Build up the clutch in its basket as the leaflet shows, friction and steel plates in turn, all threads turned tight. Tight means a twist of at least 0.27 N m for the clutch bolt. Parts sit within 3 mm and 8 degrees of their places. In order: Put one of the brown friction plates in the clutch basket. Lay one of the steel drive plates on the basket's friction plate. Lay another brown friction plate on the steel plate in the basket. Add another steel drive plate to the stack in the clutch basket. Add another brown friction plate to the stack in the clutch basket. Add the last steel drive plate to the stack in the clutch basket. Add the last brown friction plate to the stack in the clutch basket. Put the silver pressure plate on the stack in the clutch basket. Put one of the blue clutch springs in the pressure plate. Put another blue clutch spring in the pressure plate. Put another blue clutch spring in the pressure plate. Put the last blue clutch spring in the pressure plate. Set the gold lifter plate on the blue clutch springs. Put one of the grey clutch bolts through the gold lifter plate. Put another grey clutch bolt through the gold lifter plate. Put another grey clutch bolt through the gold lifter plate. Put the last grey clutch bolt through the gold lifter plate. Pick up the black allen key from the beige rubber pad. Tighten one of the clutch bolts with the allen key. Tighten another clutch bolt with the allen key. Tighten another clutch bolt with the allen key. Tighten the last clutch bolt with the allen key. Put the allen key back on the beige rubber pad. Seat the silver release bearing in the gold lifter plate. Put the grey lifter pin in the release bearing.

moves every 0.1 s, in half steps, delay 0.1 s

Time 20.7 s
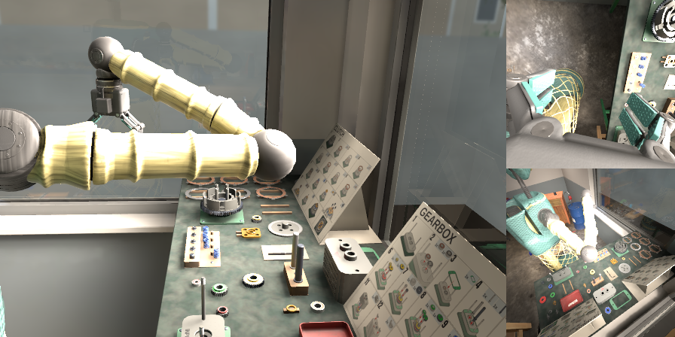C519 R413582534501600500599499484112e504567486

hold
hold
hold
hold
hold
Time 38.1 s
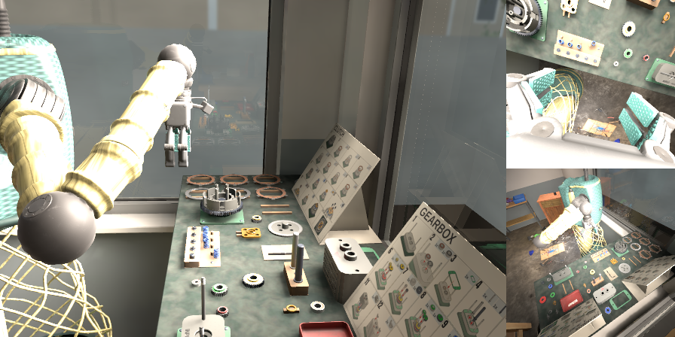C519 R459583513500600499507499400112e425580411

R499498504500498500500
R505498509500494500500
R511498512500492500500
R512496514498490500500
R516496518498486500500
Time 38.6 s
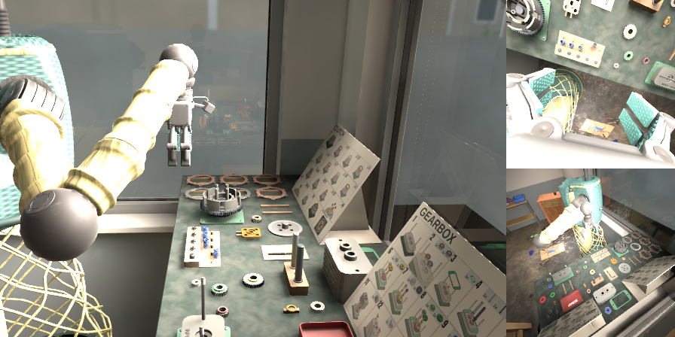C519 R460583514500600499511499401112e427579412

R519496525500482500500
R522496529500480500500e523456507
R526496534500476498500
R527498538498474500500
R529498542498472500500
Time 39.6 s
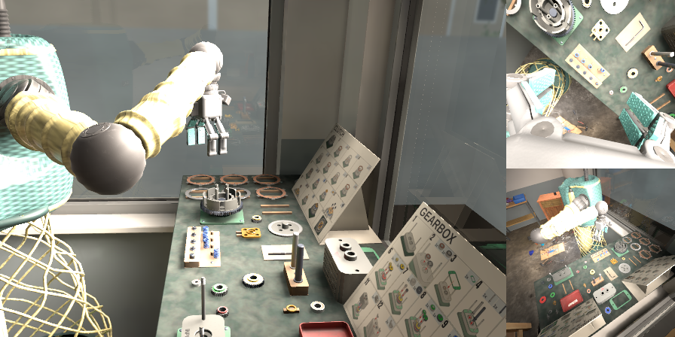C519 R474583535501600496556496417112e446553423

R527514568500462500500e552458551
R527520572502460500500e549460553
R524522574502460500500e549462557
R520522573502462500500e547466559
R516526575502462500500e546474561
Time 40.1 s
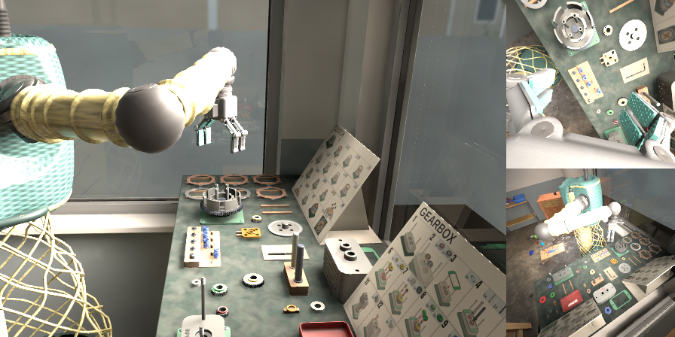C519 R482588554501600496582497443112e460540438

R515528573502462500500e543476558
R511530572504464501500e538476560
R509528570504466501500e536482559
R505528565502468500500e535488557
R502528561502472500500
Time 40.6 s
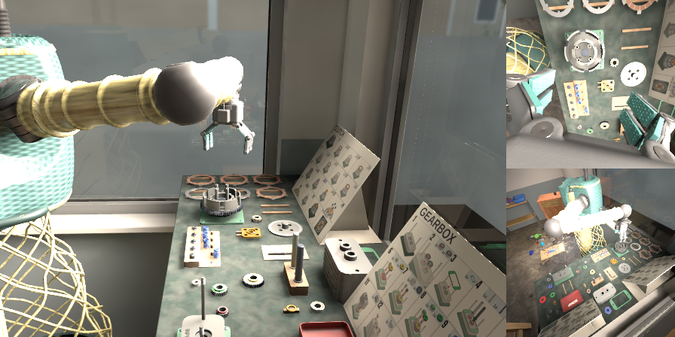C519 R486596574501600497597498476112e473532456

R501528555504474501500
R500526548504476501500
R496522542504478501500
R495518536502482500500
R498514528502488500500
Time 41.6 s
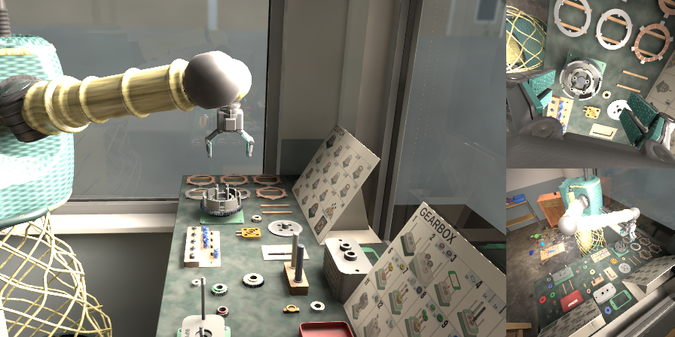C519 R486606593500600500600500508112e482530475

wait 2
R498500502
R498500502500498500500
hold
R498498502500500500500
hold
R500496500
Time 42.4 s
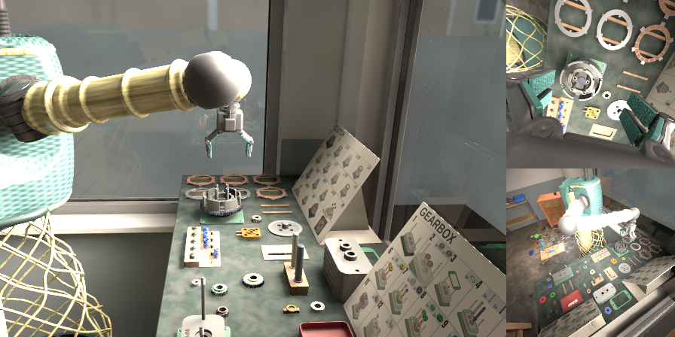C519 R486606594500600500600500509112e482530475

R500488500
R497482504500498500460
R490492515498494498460
R482508530496486497460e515498540
R469528550493472495460e525498568
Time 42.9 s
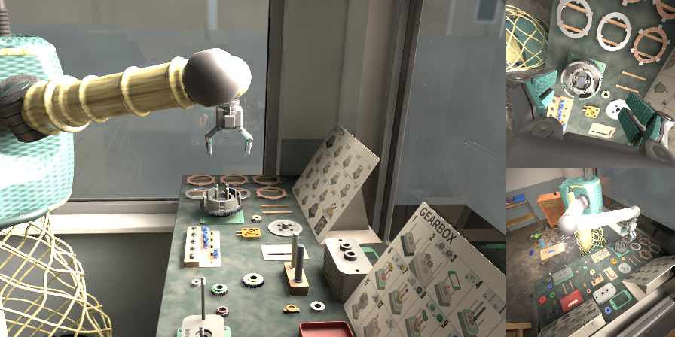C519 R485604595501600500599499511101e482528476

R461542567491462491460e529492597
R453548578491458489461e529490613
R451550582491456489500e526494619
R451552580494456487500e520498624
R451552580494456487500e516506619
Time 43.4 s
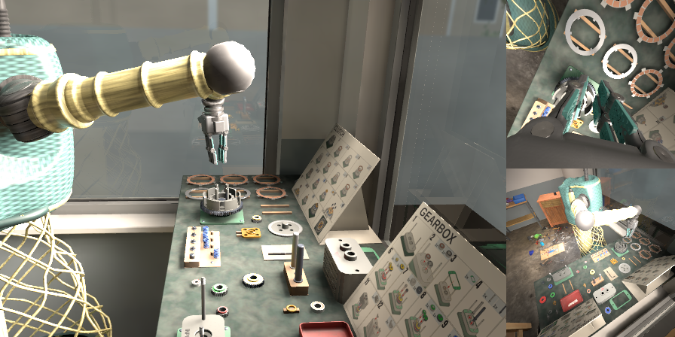C519 R474615613510599493589494544021e490527503

R453552580496456485500e511510616
R453552582498456486500e502506619
R451552582498456486500e499512615
R451550580500456486500e493518610
R458550569502462488500e492520592
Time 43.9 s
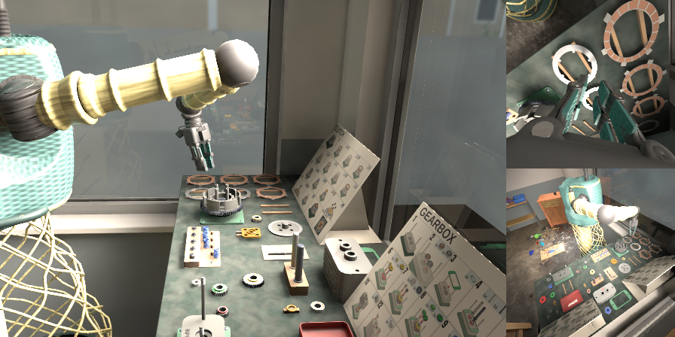C519 R461630636526596495562487578021e492529537

R469548552503470490500e493522570
R484540528503484494500e497520540
R495528509e500516516
R500516500e502512502
hold
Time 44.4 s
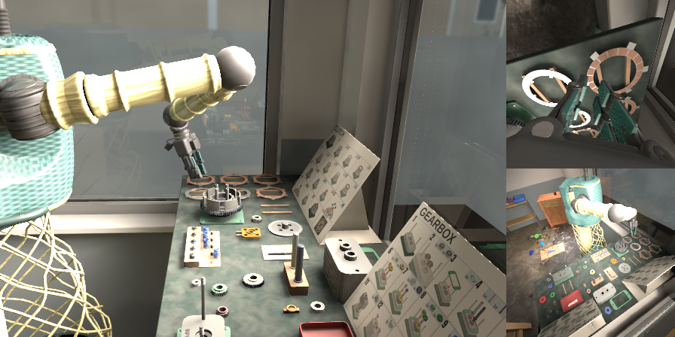C519 R454642648534594502542483589021e490534554

R500500500
hold
hold
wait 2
R498510500500498500500
R496520497
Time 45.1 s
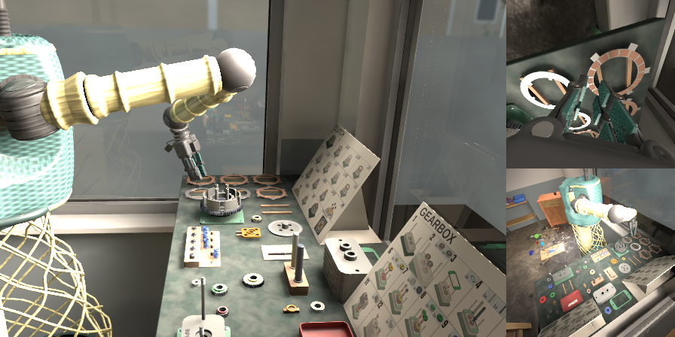C519 R454642648533594503542483589021e490535554

R498524498
R498522500
R498514500
hold
R500500500
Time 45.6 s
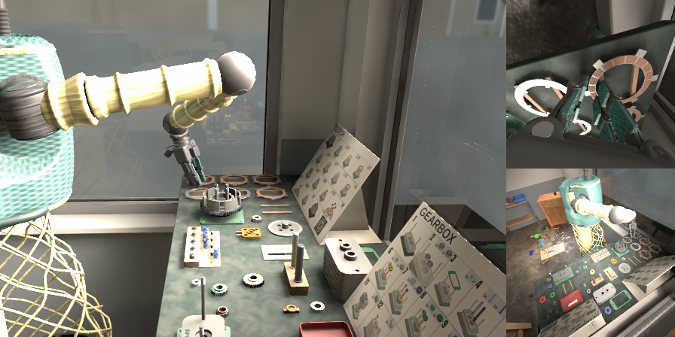C519 R454648647533594503541483589021e490537555

R500500500500500500486
hold
hold
hold
hold
hold
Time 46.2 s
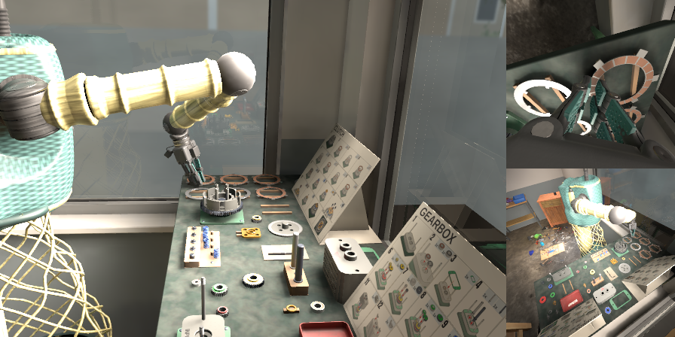C519 R454648647533594503541483589011e490537555

R500488500e501500494
R500478498
R502468488498506500500
R505460476496514501500
R509448463496524503500e501472466
R513440451494530503500e502470454
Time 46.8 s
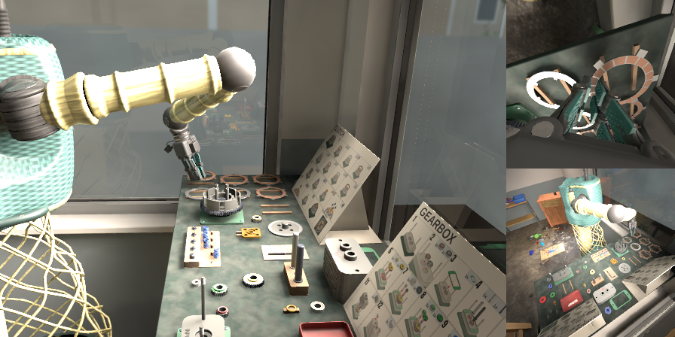C519 R454641644533594500546484587011e490533552

R516438444493532505500e501468446
R514436443493534505500e500466443
R514438441493534505500e498468443
R516444440491534505500e498472439
R517458434493534505500e499484435
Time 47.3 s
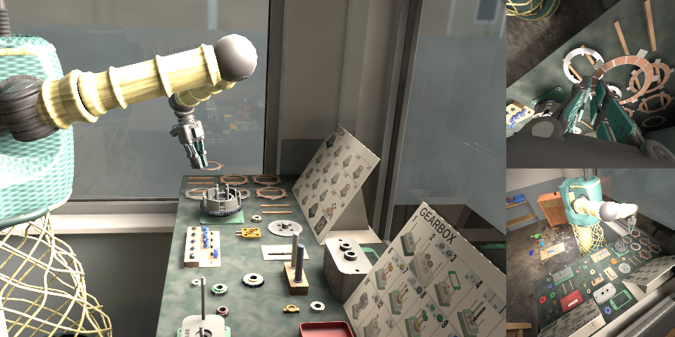C519 R458624629527595487571490570011e491524536

R518476426493532507500e500494427
R521488420493532507500e501502419
R521496418495534507500e500510413
R521500416495534505500e496510413
R522502414495534507500e492512410
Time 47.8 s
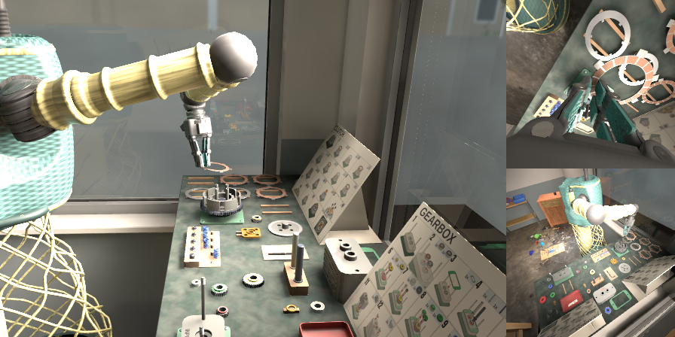C519 R464618609514596475589498545011e490523515

R521500416497534508500e486512405
R519500418497532508500e484518407
R516508429497528506500e485520419
R513516445497524506500e488520440
R508520469497514504500e494516467
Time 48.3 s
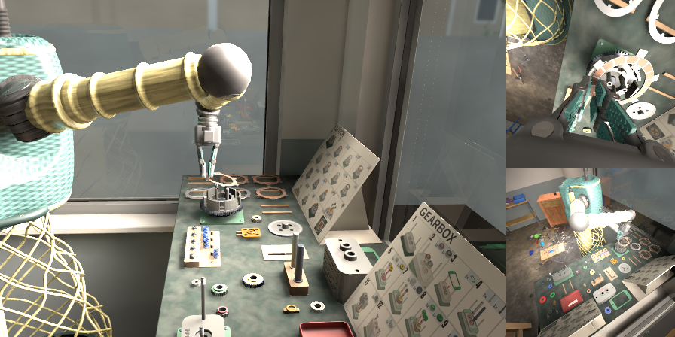C519 R469619586499596471599505516011e487528489

R504516488e499510490
R500512498
R498508500
hold
R500500500
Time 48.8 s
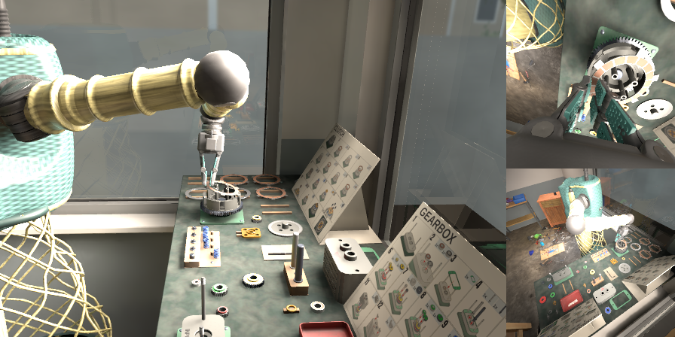C519 R470623581496595470599507510011e486531485

hold
hold
hold
R500506500
R502516498
R502524500500502502500
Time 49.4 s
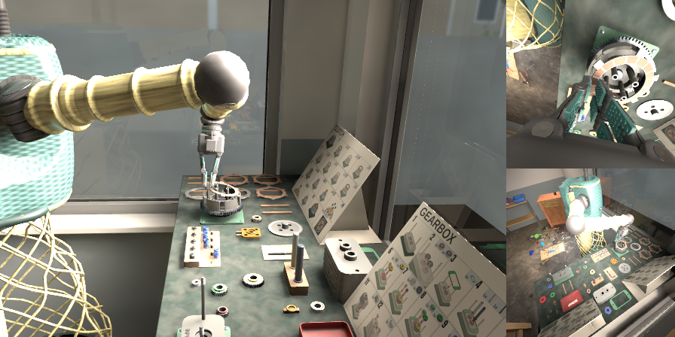C519 R471625581496595470599507510011e486531485

R500526500
R498524500
R500518500
hold
hold
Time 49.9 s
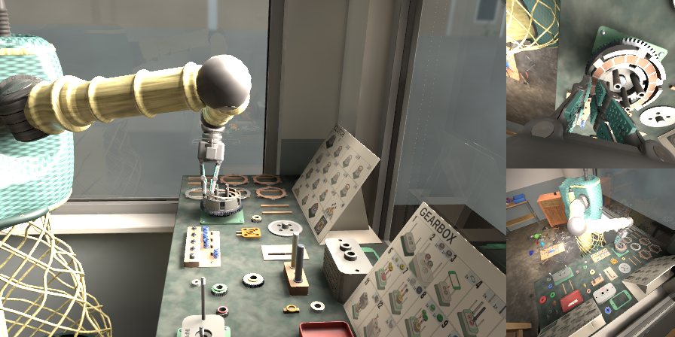C519 R470630581495595470599508509011e487533486

hold
R502500500500500498510
R502500500500500498507
R500500502
hold
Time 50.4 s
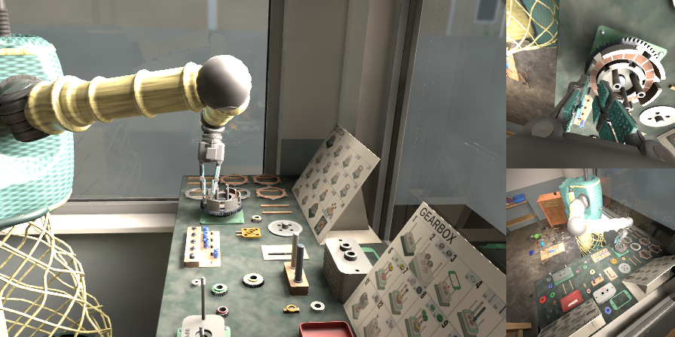C519 R471630581495595471599508509018e487533486

R498494502e500506498
R498482500
R497472504500500500503
R495466509
R484472526500500498500
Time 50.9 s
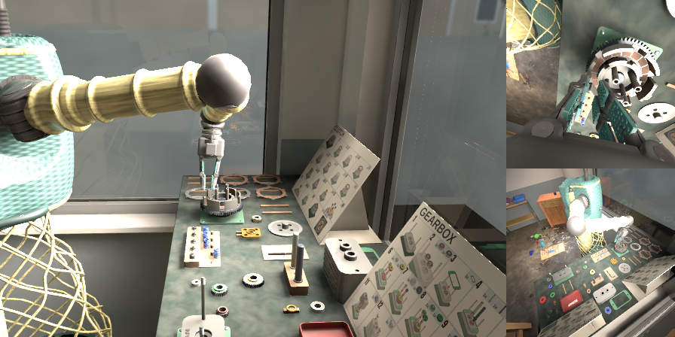C519 R470626582496596471599507509020e487532486

R471484551501500492500e513484556
R460496569500500488500e519484587
R453504580500500486500e518480607
R448514584502500484500e515486617
R451526580502500484500e512496621
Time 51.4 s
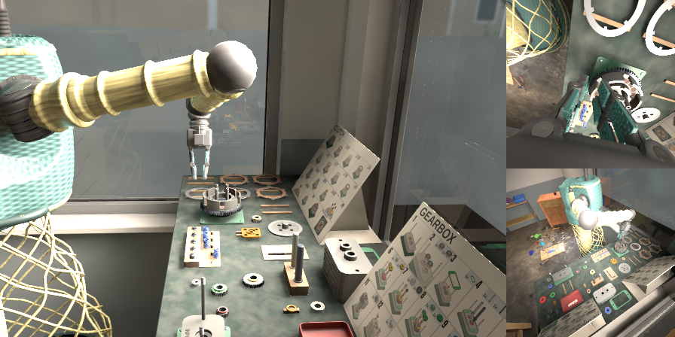C519 R461624598505596471600498509021e490527504

R453538576502500486500e508506620
R456546575502500486500e502510623
R461550567502500488500e500518609
R469546554503500490500e496524588
R479542534503500494500e499522556
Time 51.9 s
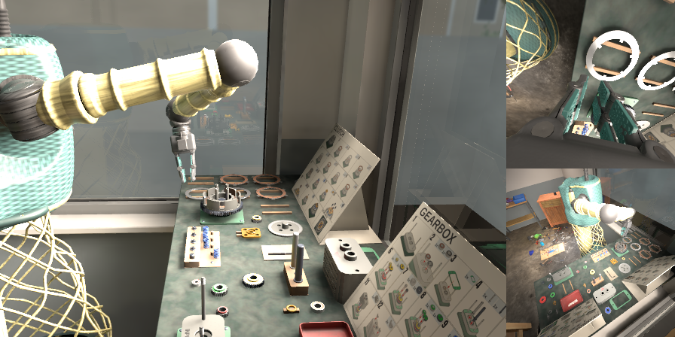C519 R449635618517594471598485509021e491528538

R492532513e498518530
R498520502e501514508
R500508500e502510498
R500502500
hold
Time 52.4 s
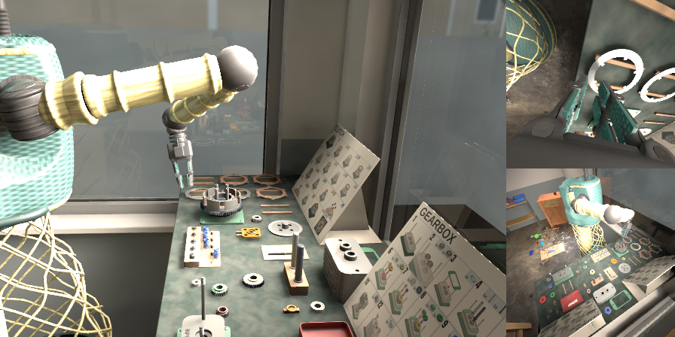C519 R447642622519594472598483509021e491533546

hold
R500512500500500498500
R500526502
R498530502
R498524502500502500500
R498514502
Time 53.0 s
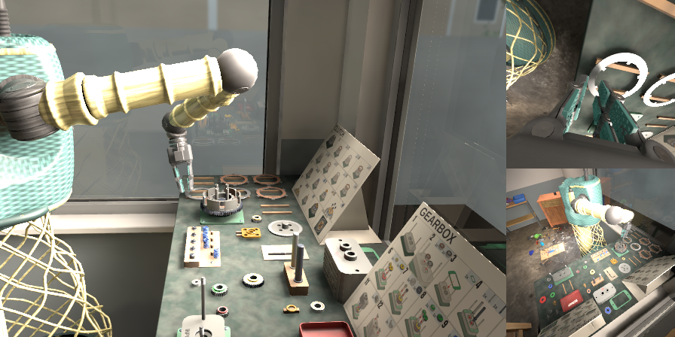C519 R447646622520594472598482509021e491535548

R500506500500500500500e502510498
hold
R500500500
R498500502500500500486
hold
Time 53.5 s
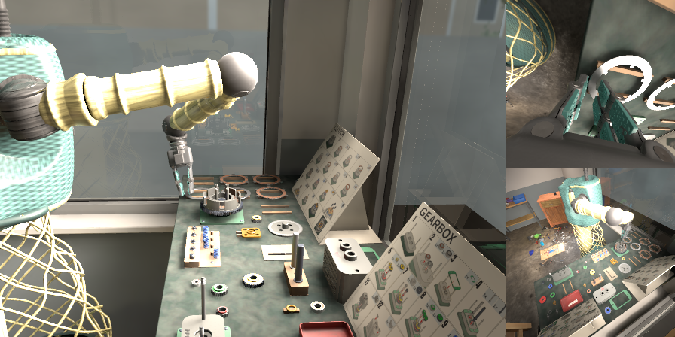C519 R447648622519594472598482508021e492537548

hold
hold
hold
R500498500
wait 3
R500486500
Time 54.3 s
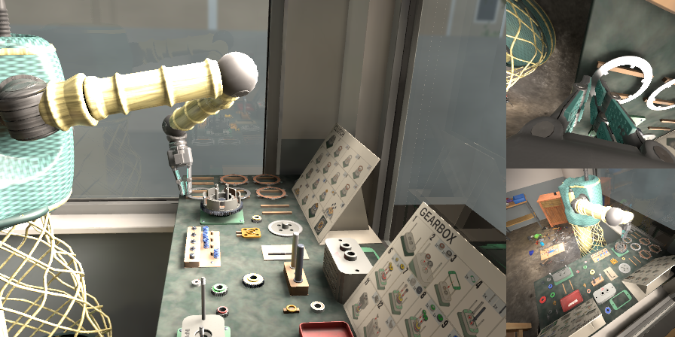C519 R447648622519594472598482508011e492537549

R500470500
R503444492499500504500e498470471
R508420485499500508500e499462449
R511406479499500510500e496452439
R513402476499500510500e495452433
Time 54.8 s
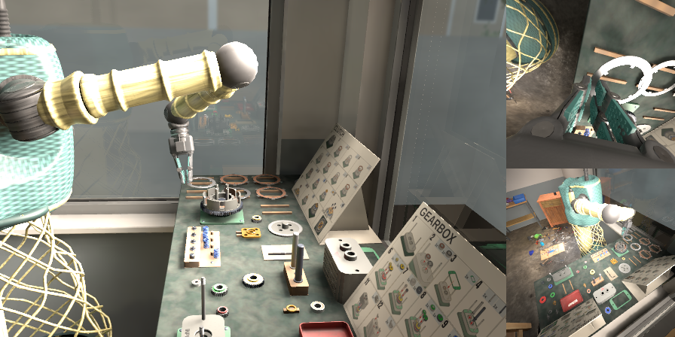C519 R448634620516595472599486508011e491530542

R523420463497500510500e496468421
R533444446496500512500e498484407
R544472425498500512500e496498391
R554490412498500512500e494510380
R555500406498500512500e490522376
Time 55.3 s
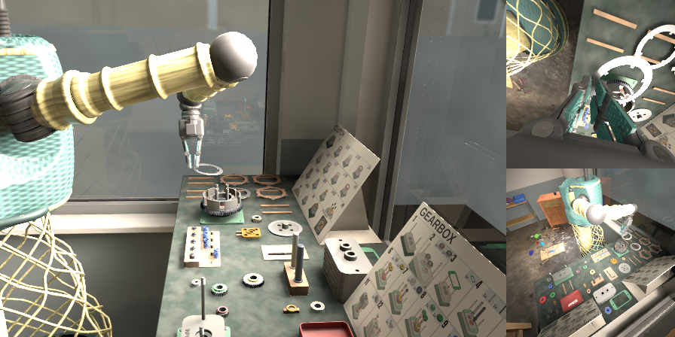C519 R457618605506596471600497509011e490523517

R553500408499500510500e486526381
R550506416497500508500e484526397
R542514429497500508500
R526518459
R510516485
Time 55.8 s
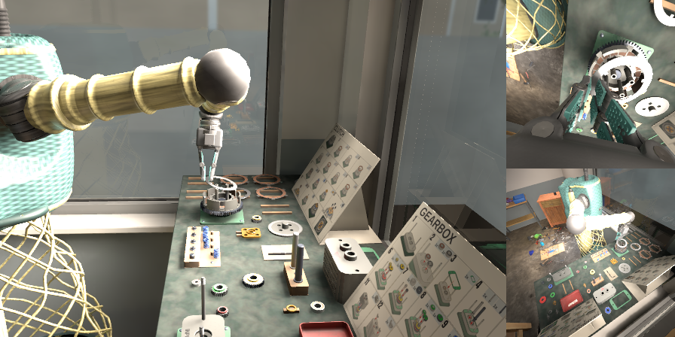C519 R470620582496596471599506508011e486530486

R500514498498500500500
R500508500
hold
R500500500
hold
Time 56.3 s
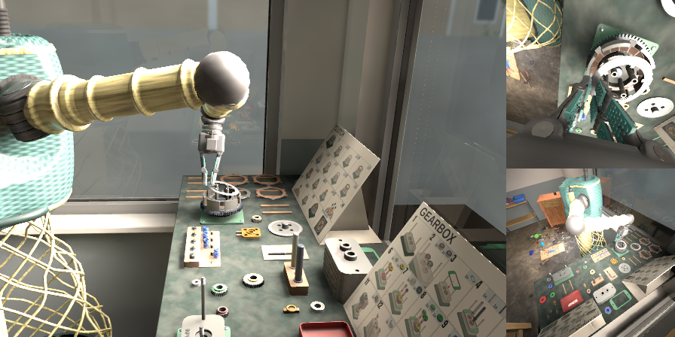C519 R471623581496595470599507508011e486531485

hold
hold
hold
R500508502
R499516504500502500500
R499524504
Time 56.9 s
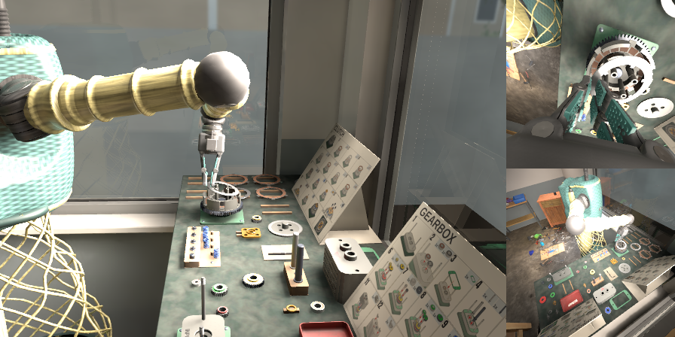C519 R471624581496595470599507508011e486531485

R500528502e505518507
R498524500
R498514500500500500500
R498506500
hold
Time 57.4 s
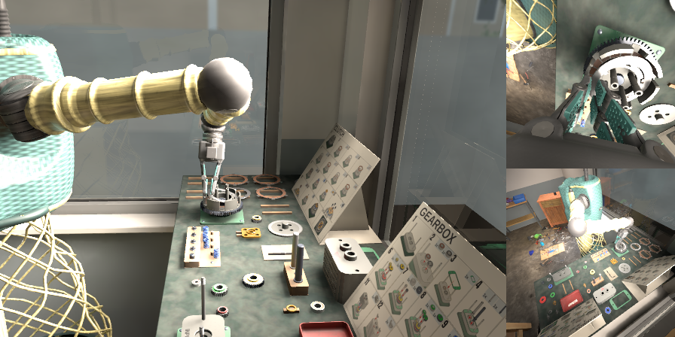C519 R471630581496595470599507507011e488534487

hold
hold
R500500502500500500510
R500500502500500500507
hold
hold
